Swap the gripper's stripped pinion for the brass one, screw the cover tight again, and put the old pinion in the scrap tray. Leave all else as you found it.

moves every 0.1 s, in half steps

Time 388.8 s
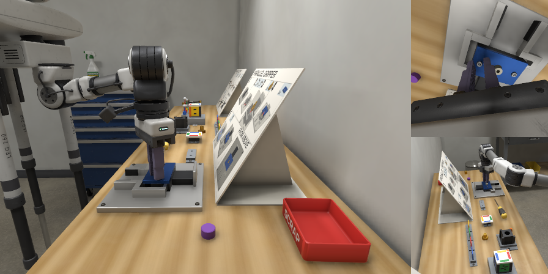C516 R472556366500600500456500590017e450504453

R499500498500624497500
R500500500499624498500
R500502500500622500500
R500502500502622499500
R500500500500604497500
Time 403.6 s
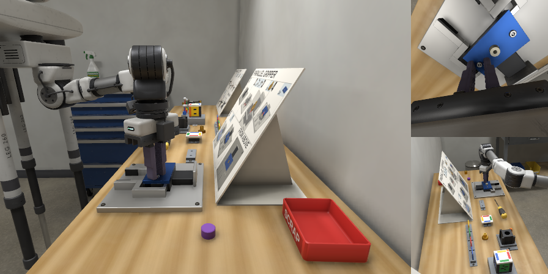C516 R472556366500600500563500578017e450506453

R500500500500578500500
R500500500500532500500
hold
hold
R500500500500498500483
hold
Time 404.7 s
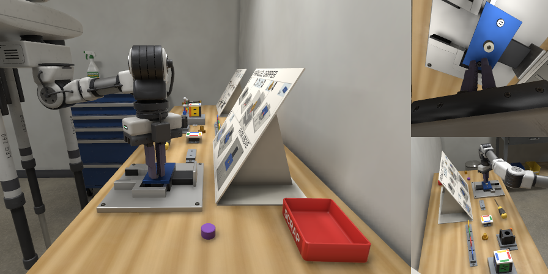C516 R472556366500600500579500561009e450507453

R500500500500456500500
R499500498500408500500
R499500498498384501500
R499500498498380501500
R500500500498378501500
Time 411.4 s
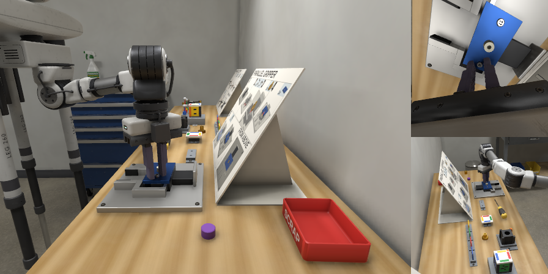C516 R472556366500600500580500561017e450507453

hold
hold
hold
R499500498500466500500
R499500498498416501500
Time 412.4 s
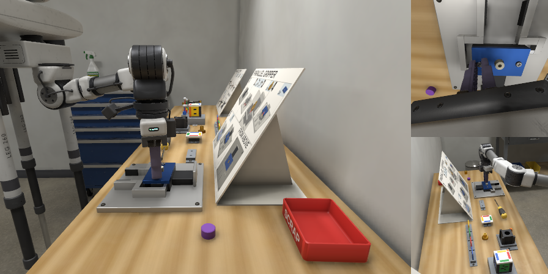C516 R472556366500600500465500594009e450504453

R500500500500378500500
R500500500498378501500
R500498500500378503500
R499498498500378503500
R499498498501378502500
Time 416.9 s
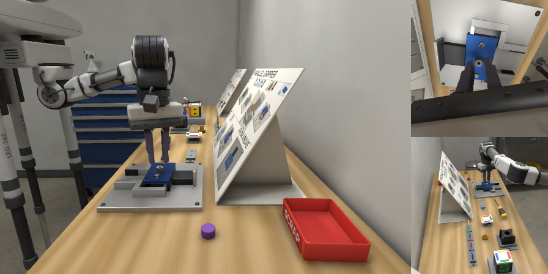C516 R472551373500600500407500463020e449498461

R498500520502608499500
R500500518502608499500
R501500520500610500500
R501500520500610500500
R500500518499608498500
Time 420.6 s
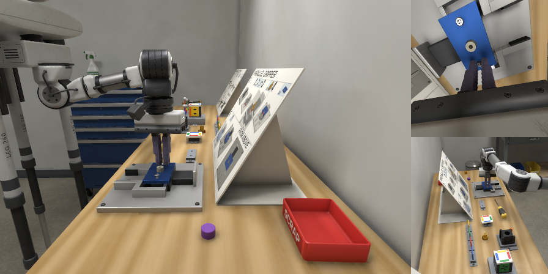C516 R472557384500600500401500515009e450502471

R502498499500378500500
R502498499500378500500
R502498499500378500500
R502498499500378500500
R502498499499378498500e496486501
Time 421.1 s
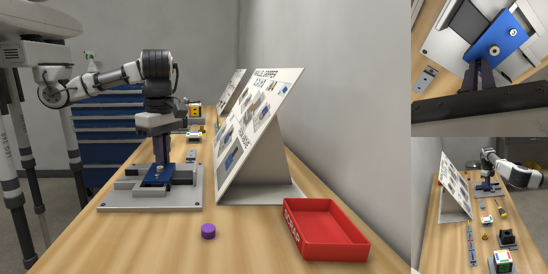C516 R472557384499600501452500412009e449497471

R502498499500378500500
R502498499500378500500
R502498499500378500500
R502498499500378500500
R502498499500378500500
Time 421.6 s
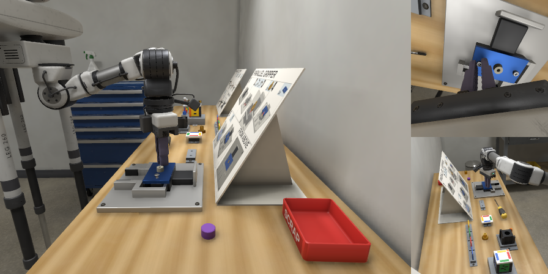C516 R472557384499600500558501419009e448492470

R500498497500378500500
R499498498500404500500
R499498498500452500500
hold
hold
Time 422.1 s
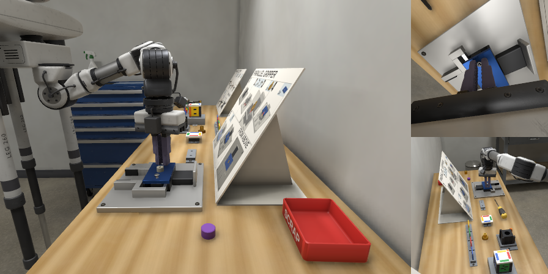C516 R472557384500600500596500471009e446488470

R500498497499500498510
R500498497499500498508
hold
hold
R500500500500508500500
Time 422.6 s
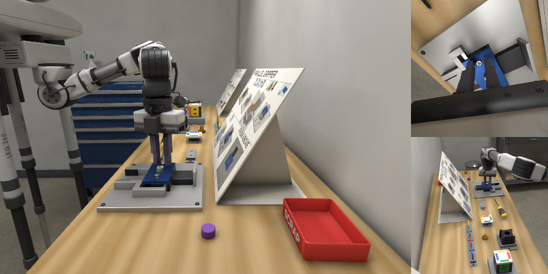C516 R472556383500600500596500471019e446488470

R501502502500550500500
R501502502500594500500
R501502502500618500500
R500500500502622499500
R500500500500622497500
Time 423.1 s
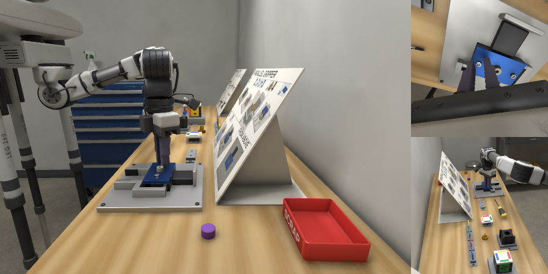C516 R473556384500600500547500412017e448492470

R500500500499622498500
R500500500500622500500
R500500500502622499500
R500502500500622497500
R500500500500622500500
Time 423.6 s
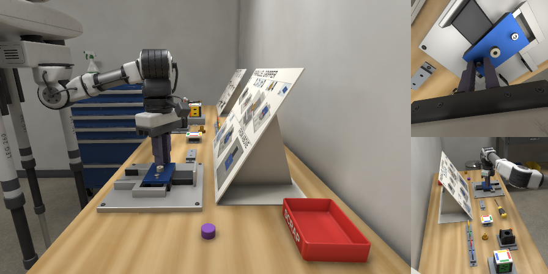C516 R472557383500600500441500419017e450498471

R500500500500622500500
R500500500500622500500
R500500500499622498500
R500500500500622497500
R500502500500622497500
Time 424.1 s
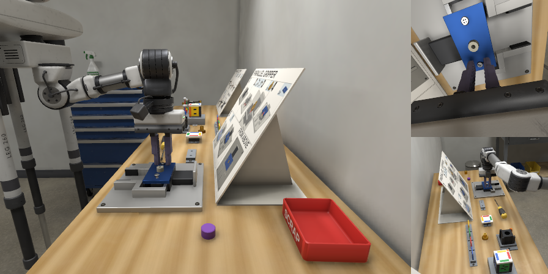C516 R472557383500600500401500517017e450502471

R500500500502622499500
R500500500500622500500
R500500500500622500500
R500502500502622499500
R500500500500622497500
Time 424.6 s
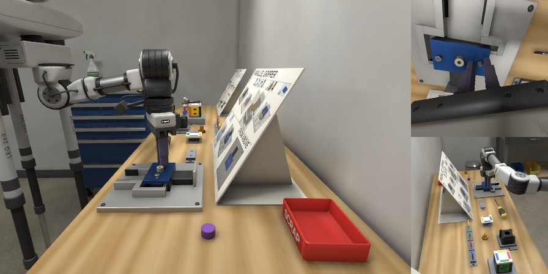C516 R472557383500600500461500592017e451506471

R500500500499624498500
R500500500500622500500
R500500500502622499500
R500500500502614499500
R500500500500574500500
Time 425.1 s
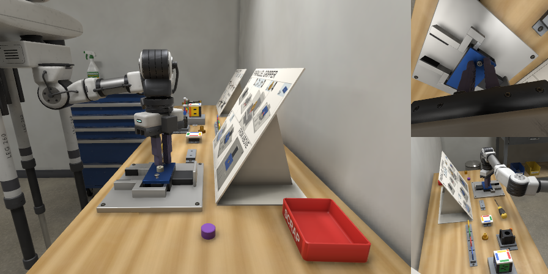C516 R472557383500600500566500575017e451508471

R500502500500528500500
hold
R500500500
R500498500500500500483
hold
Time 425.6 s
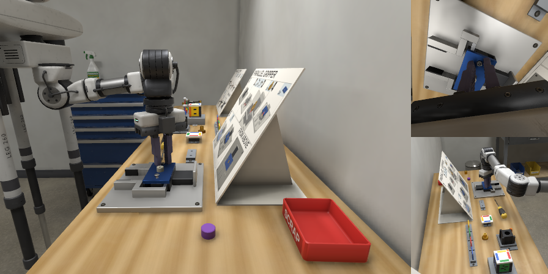C516 R472557383500600500581500559017e451509471

R500500500
hold
hold
hold
R500500500500490500500
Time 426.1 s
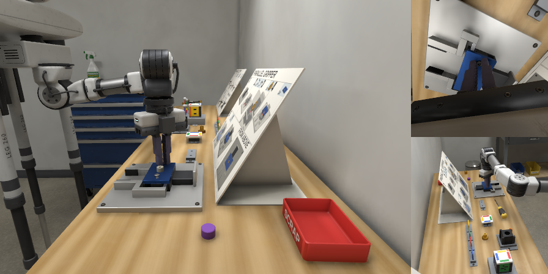C516 R472557383500600500580500560009e451509471

R500500500500450500500
R500500500500406500500e500500500
R499500498500384500500
R499500498498378501500
R499500498498378501500
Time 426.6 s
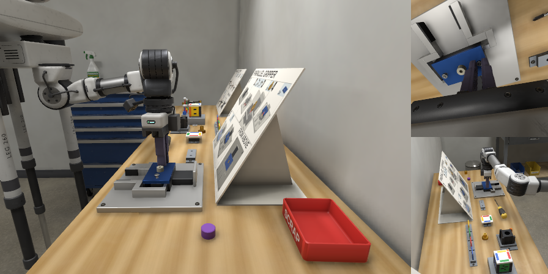C516 R473557384500600500503500600009e451508471

R499500498498378501500
R499500498500378503500
R500500497500378503500
R499500496498378501500
R499500496498378501500
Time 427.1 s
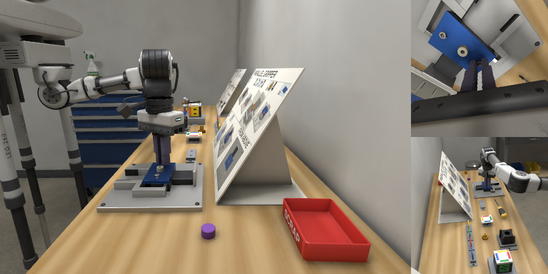C516 R472557384500600501412500547009e451504471

R499500496498378501500
R499500496498378501500
R500500494497378500500e499490498
R500500494497378500500
R500500494498378501500
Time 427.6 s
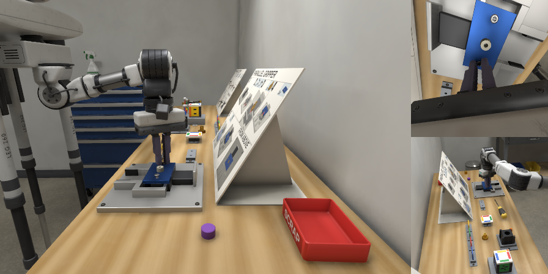C516 R472557384500600501419500441009e450500471

R500500494498378501500
R502500496499378498500
R502500496499378498500
R502500496498376501500
R502500496498376501500
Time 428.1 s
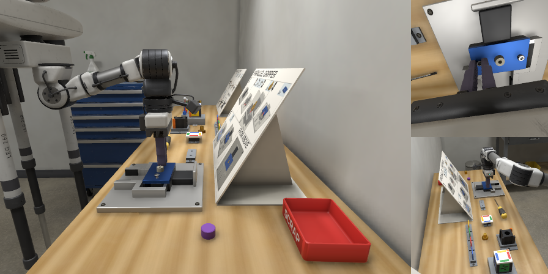C516 R472556384500600501506501400009e449495471

R502500496500378500500
R502500496500378500500
R502500496500378500500e495482497
R500500497500386500500
R500500497500428500500
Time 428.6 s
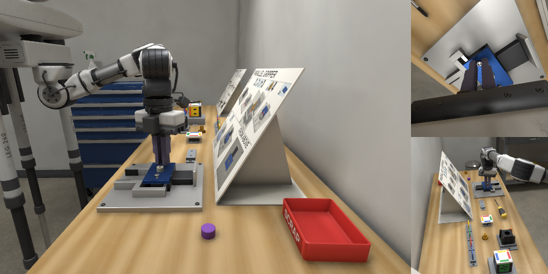C516 R472556384500600500594500467009e447489470

R500500497500472500500
hold
hold
R500500497497502500510
R500500497497502500508
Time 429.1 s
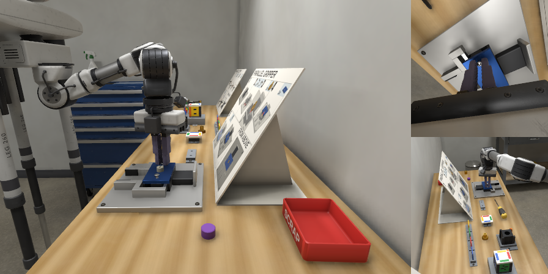C516 R472556384500600500596500472009e447489470

hold
hold
R500500500500508500500
R500500500502550499500
R501500502502596499500
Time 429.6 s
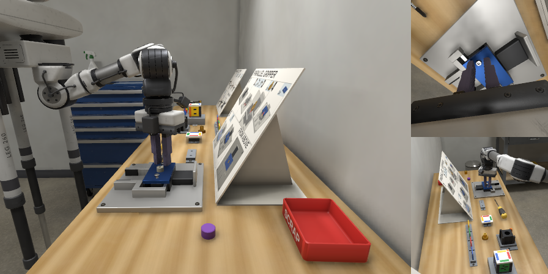C516 R472556383500600500591500458017e447489470

R500500500500618500500
R500500500499622498500
R500500500499622498500
R501502502502622499500
R501502502502622499500
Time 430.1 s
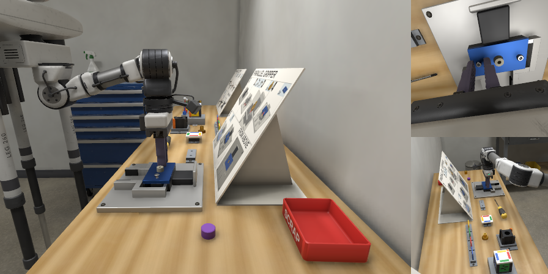C516 R472557383500600501493501400017e449495471

R500500500499622498500
R500500500499622498500
R500500500500622500500
R500500500502622499500
R500500500500622497500
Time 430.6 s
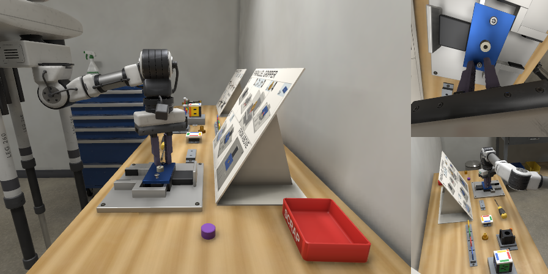C516 R472556383500600500407500462017e450500471

R500500500499622498500
R500502500500622500500
R501502502502622499500
R500500500502622499500
R500500500500622500500
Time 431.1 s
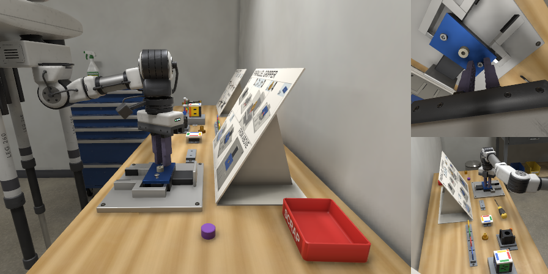C516 R472557383500600500418500558017e451504471

R500500500500622500500
R500500500499622498500
R500500500499622498500
R500500500500622497500
R500500500502622499500
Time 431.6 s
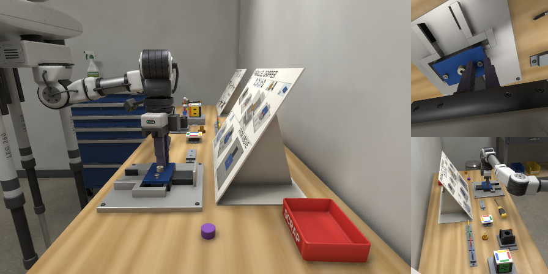C516 R472557383500600500527500596017e451507471

R500500500502622499500
R500502500500614500500
R500502500500574500500
R500500500
hold
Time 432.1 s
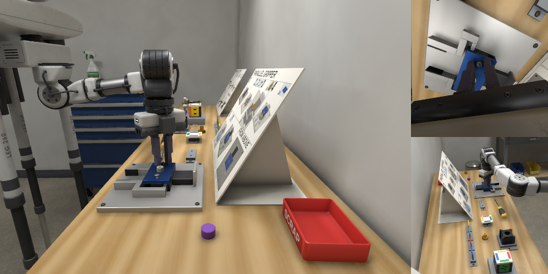C516 R472557383500600500580500559017e452509471

R500500500499500498500
R500500500
R500500500500500500500
R500500500500500500483
hold
hold
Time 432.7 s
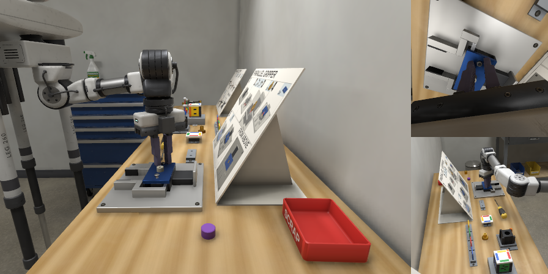C516 R472557383500600500581500559017e452509471

hold
hold
hold
R500500500501492502500
R500500500501450502500e500504497
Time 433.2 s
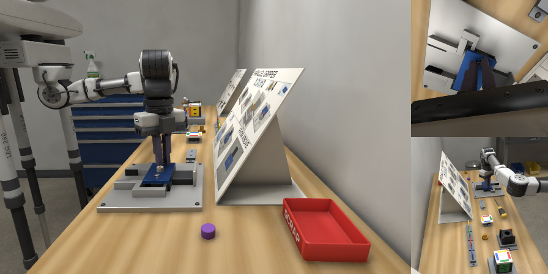C516 R472557383500600500577500564010e452509471

R500500500500406500500
R499500498500382500500
R499500498498378501500
R499500498498378501500
R499500498500378503500
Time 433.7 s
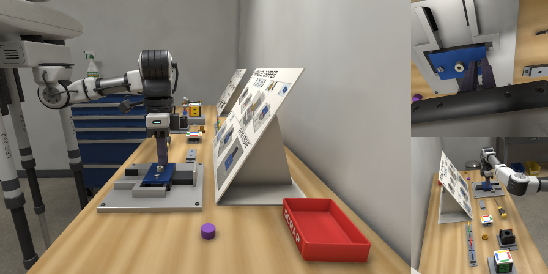C516 R473557384501600500481500598010e451507471

R499500498500378503500
R499500496498378501500
R499500496498378501500
R499500496498378501500
R499500496498378501500
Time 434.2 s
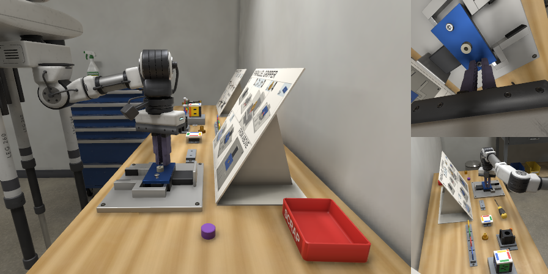C516 R472557384500600501403500526010e451503471

R499500496498378501500e499492498
R500500494498378501500
R500500494497378500500
R500500494497378500500
R500500494497378500500
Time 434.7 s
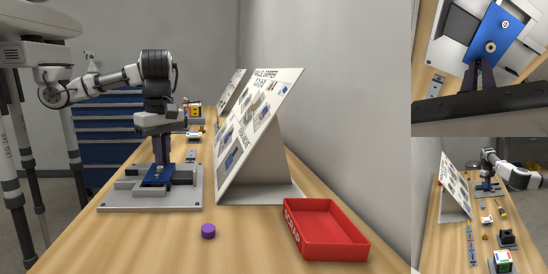C516 R472557384500600501434500425010e450500471

R502500496498378501500
R502500496498378501500
R502500496500378500500
R502500496500378500500
R502500496500378500500
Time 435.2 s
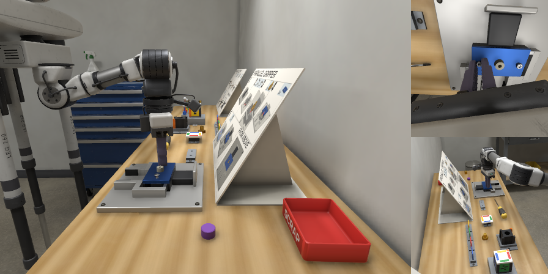C516 R472557384499600501538501408010e449494470

R502500496500378500500e495482497
R502500496500378500500
R500500497500386500500
R500500497500426500500
hold
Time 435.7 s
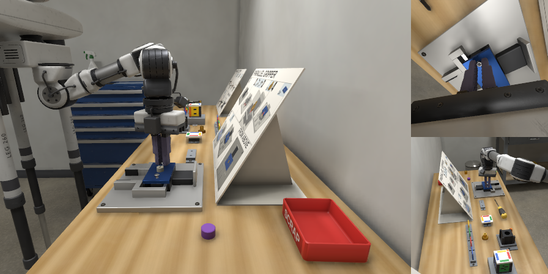C516 R472557384500600501595500470010e447489470

hold
hold
R500500497497500500510
R500500497497500500507
R500500497500502500500
hold
